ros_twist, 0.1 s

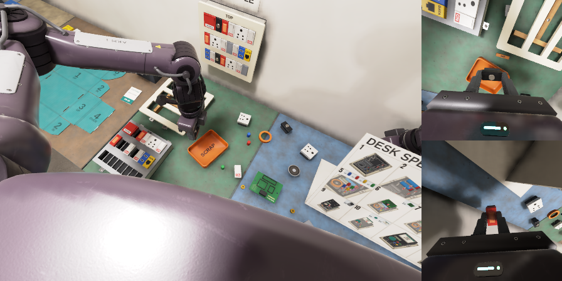R 551 -405 88, 20 26 -94, -45 88 15, 21. L 432 178 110, 0 0 -100, 100 -1 0, 44. Base. Camera 116 17 713, 44 14 -89, 30 -95 0

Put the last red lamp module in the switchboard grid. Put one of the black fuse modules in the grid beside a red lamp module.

right_twist: {linear: {x: 0.015, y: 0.174, z: 0.065}, angular: {x: 0.21, y: -0.11, z: 0.66}}
right_gripper: {position: 0.000}
left_twist: {linear: {x: 0.007, y: -0.006, z: 0.001}, angular: {x: 0.01, y: 0.01, z: -1.29}}
left_gripper: {position: 0.034}
cmd_vel: {linear: {x: 0.000, y: 0.000}, angular: {z: 0.00}}
